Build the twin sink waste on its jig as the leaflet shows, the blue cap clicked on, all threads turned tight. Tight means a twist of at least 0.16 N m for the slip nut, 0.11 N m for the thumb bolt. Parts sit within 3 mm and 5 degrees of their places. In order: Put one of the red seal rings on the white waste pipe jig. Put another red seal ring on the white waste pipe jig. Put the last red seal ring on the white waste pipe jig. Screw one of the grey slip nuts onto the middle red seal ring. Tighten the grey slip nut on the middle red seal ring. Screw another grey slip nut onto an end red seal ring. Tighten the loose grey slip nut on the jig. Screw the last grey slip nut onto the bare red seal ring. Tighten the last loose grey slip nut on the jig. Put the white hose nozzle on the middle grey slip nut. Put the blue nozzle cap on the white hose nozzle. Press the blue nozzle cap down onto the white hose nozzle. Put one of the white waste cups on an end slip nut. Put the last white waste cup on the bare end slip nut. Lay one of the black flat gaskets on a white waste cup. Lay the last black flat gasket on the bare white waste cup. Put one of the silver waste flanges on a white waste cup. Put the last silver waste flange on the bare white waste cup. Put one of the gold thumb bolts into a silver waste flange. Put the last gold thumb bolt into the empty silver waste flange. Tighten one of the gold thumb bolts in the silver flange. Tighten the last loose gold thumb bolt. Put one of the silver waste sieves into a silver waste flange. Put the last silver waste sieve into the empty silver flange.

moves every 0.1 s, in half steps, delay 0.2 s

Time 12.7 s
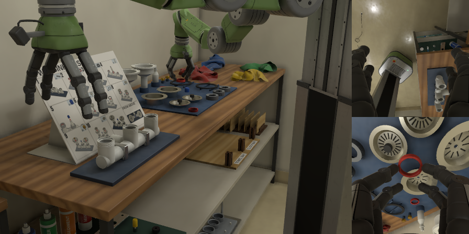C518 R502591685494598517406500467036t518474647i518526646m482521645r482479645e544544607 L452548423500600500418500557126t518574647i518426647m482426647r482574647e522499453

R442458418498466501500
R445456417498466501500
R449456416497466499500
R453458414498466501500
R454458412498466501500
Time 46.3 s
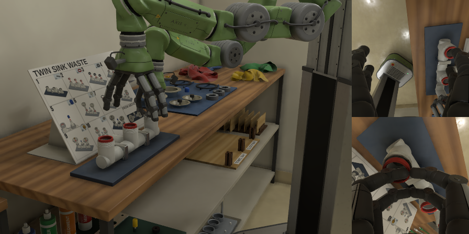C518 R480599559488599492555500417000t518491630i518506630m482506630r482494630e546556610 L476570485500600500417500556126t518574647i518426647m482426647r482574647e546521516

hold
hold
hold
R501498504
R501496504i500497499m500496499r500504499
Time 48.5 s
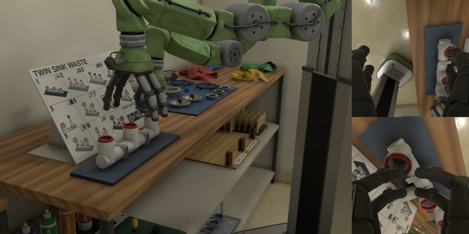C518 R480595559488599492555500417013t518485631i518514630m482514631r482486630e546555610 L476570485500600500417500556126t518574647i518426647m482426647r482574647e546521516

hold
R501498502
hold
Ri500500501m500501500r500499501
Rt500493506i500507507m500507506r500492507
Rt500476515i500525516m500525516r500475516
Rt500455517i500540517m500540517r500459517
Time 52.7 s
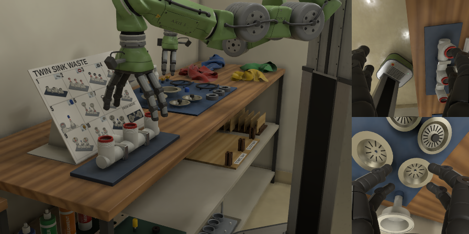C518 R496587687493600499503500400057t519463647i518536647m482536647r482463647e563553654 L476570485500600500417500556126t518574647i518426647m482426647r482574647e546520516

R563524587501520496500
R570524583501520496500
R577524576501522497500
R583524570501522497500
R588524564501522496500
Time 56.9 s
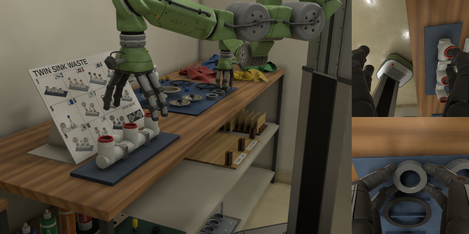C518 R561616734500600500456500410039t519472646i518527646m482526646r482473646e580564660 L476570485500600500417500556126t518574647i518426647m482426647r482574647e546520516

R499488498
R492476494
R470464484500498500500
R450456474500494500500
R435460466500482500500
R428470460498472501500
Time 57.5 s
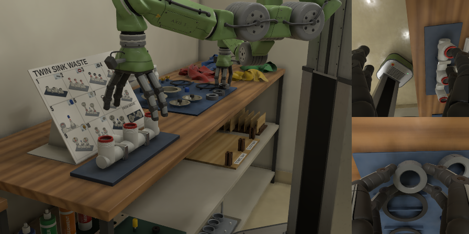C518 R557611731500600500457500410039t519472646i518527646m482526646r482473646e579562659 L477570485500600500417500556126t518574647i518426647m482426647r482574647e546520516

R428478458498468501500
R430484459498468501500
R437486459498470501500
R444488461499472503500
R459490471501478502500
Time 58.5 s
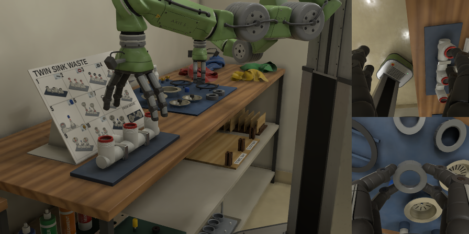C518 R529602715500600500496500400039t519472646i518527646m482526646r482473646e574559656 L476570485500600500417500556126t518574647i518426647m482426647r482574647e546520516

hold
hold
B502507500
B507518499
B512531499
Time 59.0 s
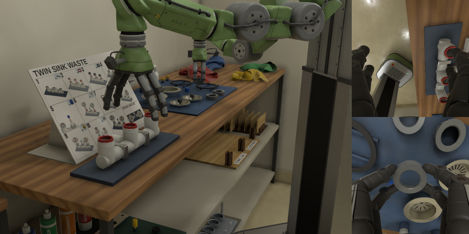C518 R529603715500600499496499400039t519472646i518527646m482526646r482473646e574559655 L476569485500600500417500556126t518574647i518426647m482426647r482574647e546520515

R503492489 B517542499
B520551499
B522555499
B523557499
R502500506500500500500 B522556499
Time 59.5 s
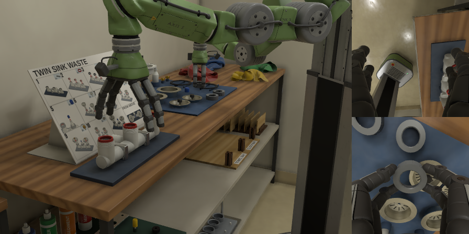C518 R527602689500600500496500400039t519472646i518527646m482526646r482473646e572559630 L474570459500600500417500556126t518574647i518426647m482426647r482574647e544520490

R502502506 B520552498
B517545499
B514535499
B509523500
B505511500
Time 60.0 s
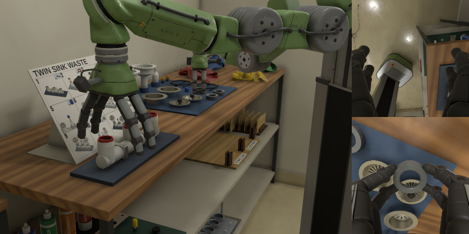C518 R526602661500600500495500400039t519472646i518527646m482526646r482473646e570559602 L471570431500600501418500557126t518574647i518426647m482426647r482574647e541520463

hold
hold
hold
hold
hold
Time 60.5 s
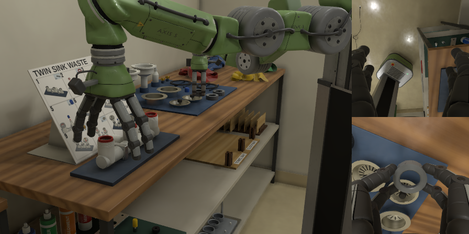C518 R525603660500600500495500400039t519472646i518527646m482526646r482473646e570559600 L471569431500600500418500557126t518574647i518426647m482426647r482574647e541520460

hold
hold
hold
R503500503
R503500501
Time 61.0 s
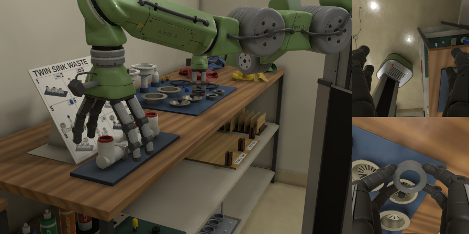C518 R525602659500600500495500400039t519472646i518527646m482526646r482473646e570559599 L471570429500600500418500557126t518574647i518426647m482426647r482574647e541520460

R494496489
R484494476500498500500
R469490457500486500500
R455486441500476500500
R451484434500468500500
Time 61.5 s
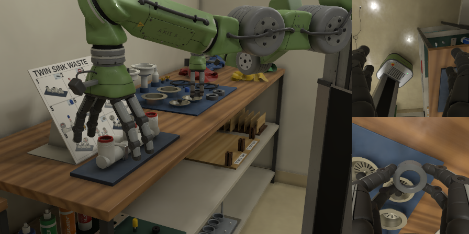C518 R521601654500600500500500400039t519472646i518527646m482526646r482473646e569559598 L471570430500600500418500557126t518574647i518426647m482426647r482574647e541520460

R452484431500464500500
R454484431499464503500
R457486432499464503500
R459486432498464501500
R459486432498464501500
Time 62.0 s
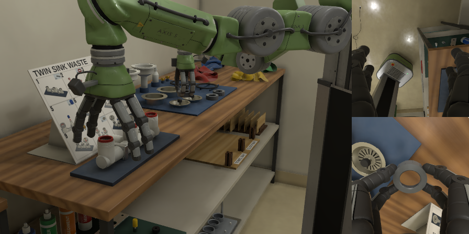C518 R508597636500600501531501405039t519472646i518527646m482526646r482473646e568557593 L471570429500600500418500557126t518574647i518426647m482426647r482574647e541520460

R459484432498464501500
R460486429498464501500
R462486430500464500500
R464484430501464502500
R464484430499464503500
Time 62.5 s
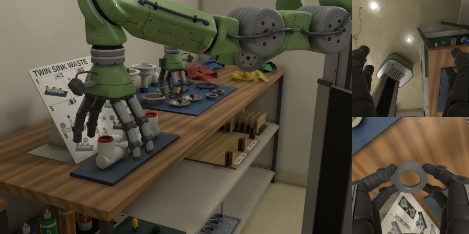C518 R496594617501600500562500421039t519472646i518527646m482526646r482473646e565554590 L471570429500600500418500557126t518574647i518426647m482426647r482574647e541520460

R466486427498464501500
R467486426498464501500
R467484426498464501500
R470486428498464501500
R469486426498464501500
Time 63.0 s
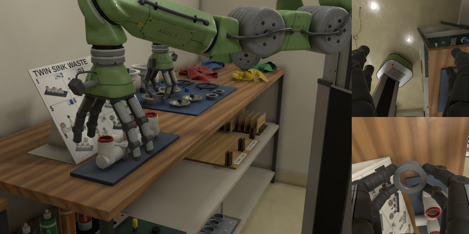C518 R486590597500600501585500447039t519472646i518527646m482526646r482473646e559551587 L471570429500600500418500557126t518574647i518426647m482426647r482574647e541520460

R471488425498464501500
R473490425499464503500e475480481 Le497500499
R475494424499464503500
R477494423498464501500
R477498423500464500500
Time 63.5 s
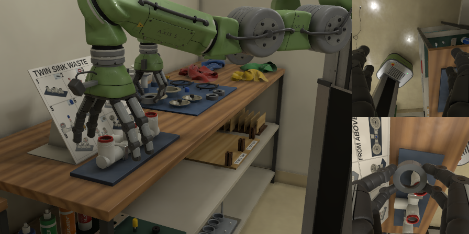C518 R478588577500600500598500478039t519472646i518527646m482526646r482473646e552546582 L471570429500600500418500557126t518574647i518426647m482426647r482574647e541521460

R477496423499464503500
R478498421498464501500t499511497i501484496m501486497r501516496
R479500418498464501500
R480502414499470503500
R481504411499476503500
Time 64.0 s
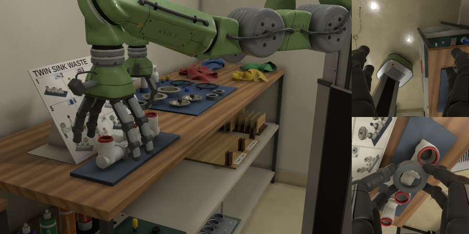C518 R471588555501600500599499513039t518472646i518527646m482527646r482473646e543544574 L471570429500600500418500557126t518574647i518426647m482426647r482574647e541521460

R487504428498486501500
R493502452
R497500478
R500498494
R503498501
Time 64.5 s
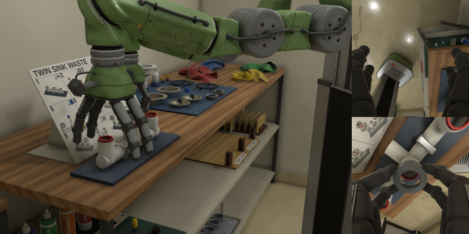C518 R467589538500600500597499524039t518472646i518527646m482527646r482473646e537542567 L471570429500600500418500557126t518574647i518426647m482426647r482574647e541521460

hold
hold
hold
R503508501
R504518501
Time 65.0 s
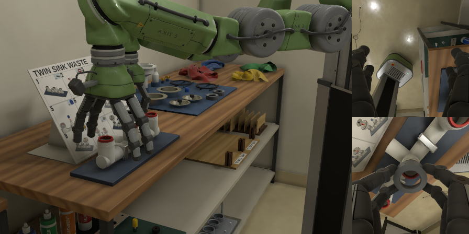C518 R467589538500600500597500524039t518472646i518527646m482527646r482473646e537543567 L471570429500600500418500557126t518574647i518426647m482426647r482574647e541521460

R504528501
R503532501
R502526499
R500516500
R501506502
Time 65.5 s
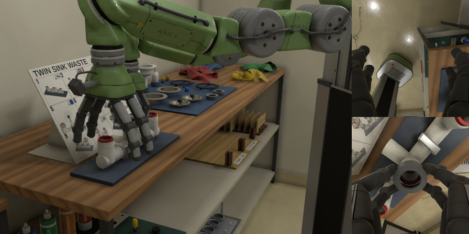C518 R467596538500600500597500524039t518472646i518527646m482527646r482473646e538546567 L471570429500600500418500557126t518574647i518426647m482426647r482574647e541521460

Rt500509497i501484495m501484495r501514496
hold
hold
R501504502500520500500
R503502501500546500500
R503502501500574500500
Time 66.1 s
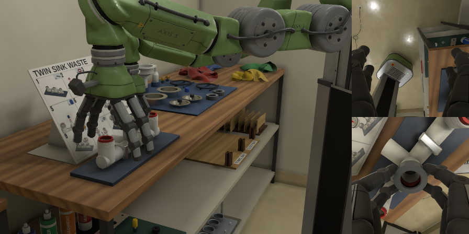C518 R467597538500600500598500522039t518473646i518528646m482527646r482473646e538547567 L471570429500600500418500557126t518574647i518426647m482426647r482574647e541521460

R501504502500596500500
R501502502500606500500
R501502502500608500500
R501502502500608500500
R503502501500608500500
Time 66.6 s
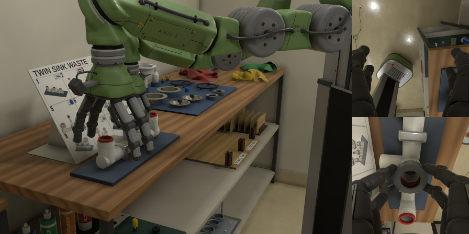C518 R467597538500600500585500447039t518472646i518527646m482527646r482473646e538550567 L471570429500600500418500557126t518574647i518426647m482426647r482574647e541521460

R503502501499610498500
R503502501499608498500m501486497r501515496
R503502501500608500500
R503502501500608500500
R503502501499608498500
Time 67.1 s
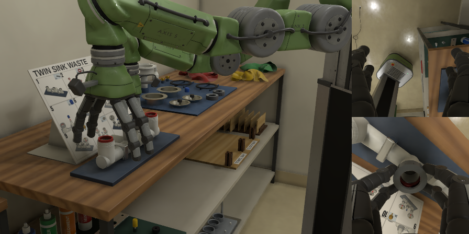C518 R467597538500600500501500400039t518472646i518527646m482527646r482473646e537554566 L471570429500600500418500557126t518574647i518426647m482426647r482574647e541521460

R503502501499608498500
R503502501500608500500
R503502501500610500500
R503502501498608501500
R503502501498604501500
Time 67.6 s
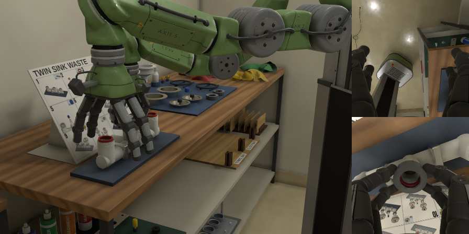C518 R467597538500600500416500445039t518472646i518527646m482527646r482473646e536557566 L471570429500600500418500557126t518574647i518426647m482426647r482574647e541521460

R503502501500586500500
R502502499499562498500t500508498i500488497m500489497r500512497
R502502499499536498500t500503499i500496499m500496499r500504499
R503502501500514500500t500499500i500501500m500501500r500499500
R503502501500498500500t500499500i500501500m500501500r500499500
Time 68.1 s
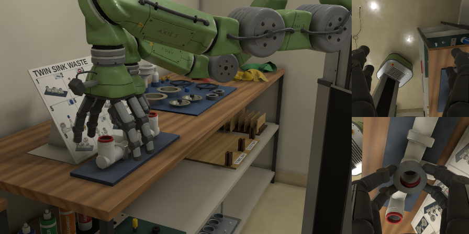C518 R467597538500600500402500518039t519472646i518527646m482527646r482472646e535558566 L471570429500600500418500557126t518574647i518426647m482426647r482574647e541521460

R503502501500486500500t500498500i500502500m500502500r500499500
R503500501500462500500t500498500i500502500m500502500r500498500
R503500501500436500500t500495500i500506500m500507500r500495500
R503498501498414501500t500495500m500507500r500494500
R503498501500402500500t500497501i500504501
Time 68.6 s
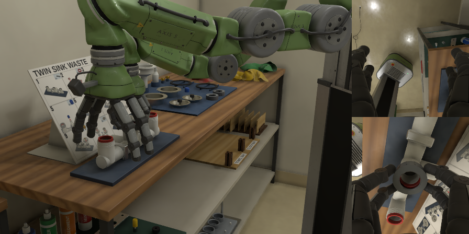C518 R467597538500600500400500501045t519469646i518530646m482530646r482469646e536558566 L471570429500600500418500557126t518574647i518426647m482426647r482574647e541521460

R503496501500396500500m500502501
R503498501500396500500r500500501
R503500501500396500500
R503498501500396500500
R503498501500396500500
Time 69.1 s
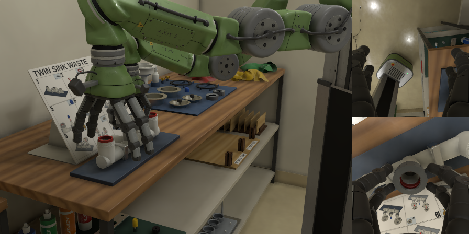C518 R467597538500600500439500421054t519465647i518535647m482536647r482464647e536556566 L471570429500600500418500557126t518574647i518426647m482426647r482574647e541521460

R501498502500396500500
R503500501500396500500
R503498501500396500500
R503498501500396500500
R501498502500396500500
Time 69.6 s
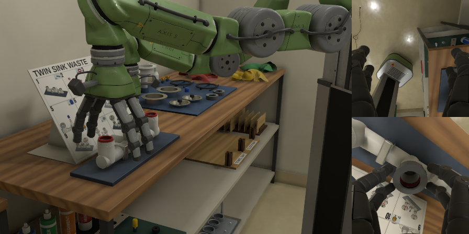C518 R467597538500600500532500405054t519465647i518535647m482536647r482465647e537553566 L471570429500600500418500557126t518574647i518426647m482426647r482574647e541521460

R501498502500396500500
R503498501500396500500
R503498501500396500500
R503498501498396501500
R503498501498396501500
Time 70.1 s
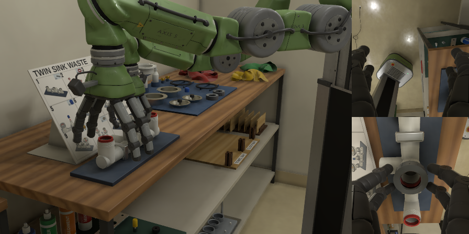C518 R467597538500600500596500474054t519465647i518535647m482536647r482465647e537550567 L471570429500600500418500557126t518574647i518426647m482426647r482574647e541521460

R503498501500396500500
R503498501501396502500
R503500501501396502500
R503498501500396500500
R503498501500396500500
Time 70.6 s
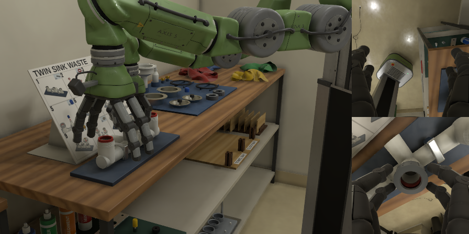C518 R467597538500600500576500565054t519465647i518535647m482536647r482465647e538546567 L471570429500600500418500557126t518574647i518426647m482426647r482574647e541521460

R503500501500396500500
R503500501500394500500
R501498502500394500500
R501498502500400500500
R503498501500414500500
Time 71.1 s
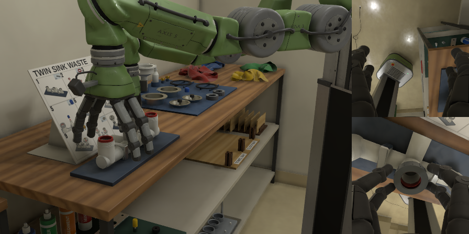C518 R467597538500600500487500599054t519465647i518535647m482536647r482465647e539542567 L471570429500600500418500557126t518574647i518426647m482426647r482574647e541521460

R503498503500432500500t500503500i500497500m500497500r500503500
R503498501500456500500t500505500i500495500m500494500r500506500
R503498501500476500500t500505500i500495500
R503498501498490501500t500505500i500495500m500494500r500506500
Rt500502500i500498500m500498500r500502500e496482499
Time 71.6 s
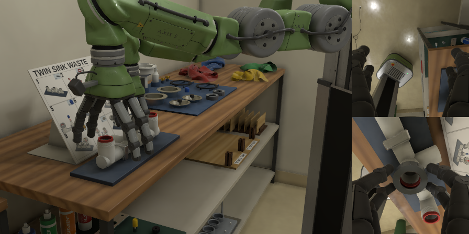C518 R467597538500600500431500572048t519468647i518532647m482532647r482468647e539540567 L471570429500600500418500557126t518574647i518426647m482426647r482574647e541521460

Rt500504499i500494498m500493498r500507498e493480498
Rt500508498i500487497m500487496r500513496e493486498
Rt500512496i500483495m500482494r500518494
R501498502500500500500t500511497m500483495r500517495
hold
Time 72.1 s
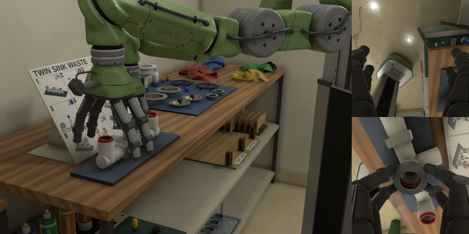C518 R467597538500600500429500571040t519472646i518528646m482528646r482472646e539539568 L471570429500600500418500557126t518574647i518426647m482426647r482574647e541521460

R503498501500504500500i500485496m500484496
R503498501500522500500
R503498501500544500500
R503498501500572500500
R503498501500594500500
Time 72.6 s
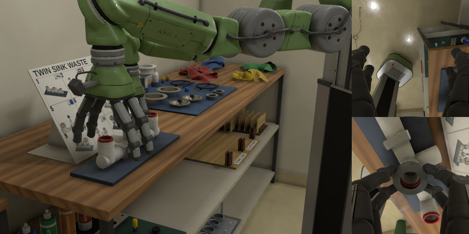C518 R467598538500600500442500581039t519473646i518528646m482528646r482472646e539539567 L471570429500600500418500557126t518574647i518426647m482426647r482574647e541521460

R503498501500606500500
R503498501500608500500
R503498501500606500500
R503498501500606500500e495506497
R503498501500606500500
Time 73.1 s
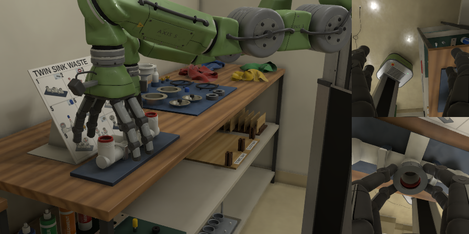C518 R467598538500600500532500595039t519473646i518528646m482528646r482472646e539544567 L471570429500600500418500557126t518574647i518426647m482426647r482574647e541521460

R503498501500606500500
R502498499500606500500
R502498499500608500500
R503498501500608500500
R501498502500606500500
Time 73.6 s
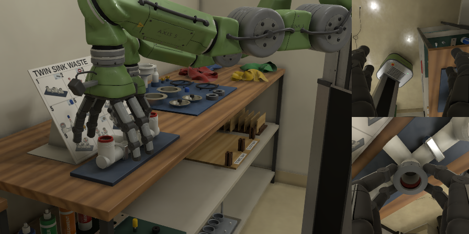C518 R467598538500600500597500524039t519473646i518528646m482528646r482472646e538547567 L471570429500600500418500557126t518574647i518426647m482426647r482574647e541521460

R500498500500606500500
R502498499500606500500
R503498501500606500500
R501498502500608500500
R500498500500608500500
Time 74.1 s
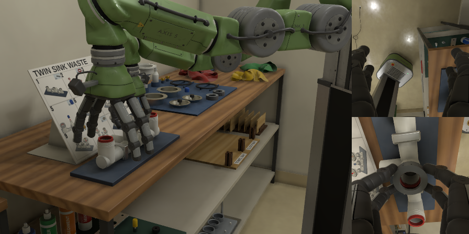C518 R467598538500600500573500432039t519473646i518528646m482528646r482472646e538551567 L471570429500600500418500557126t518574647i518426647m482426647r482574647e541521460

R501496502500606500500
R501498502500606500500
R501498502500606500500
R503498501501606502500
R501498502501606502500
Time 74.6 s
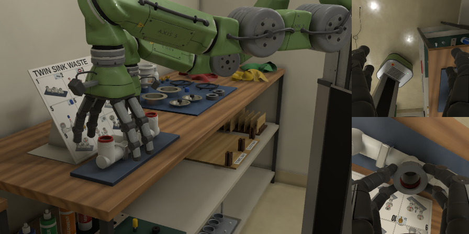C518 R467598538500600500482500402039t519473646i518528646m482528646r482472646e537554566 L471570429500600500418500557126t518574647i518426647m482426647r482574647e541521460

R501498502500608500500
R501498502498608501500
R501498502498606501500
R501496502500602500500
R501498502500584500500
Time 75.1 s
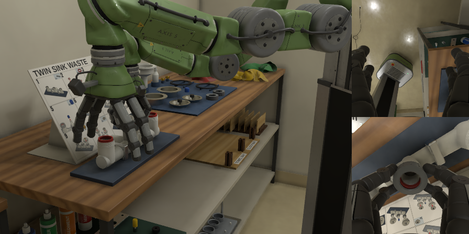C518 R467598538500600500407500462039t519473646i518528646m482528646r482472646e536557566 L471570429500600500418500557126t518574647i518426647m482426647r482574647e541521460

R503498501500560500500t499508498i501489497m501488497r501512497
R503496501500534500500t500503499i500496499m500496499r500505499
Rt500499500i500501500m500501500r500499500
R503498501500498500500t500499500i500501500m500501500r500499500
R503498501500486500500t500499500i500502500m500502500r500499500
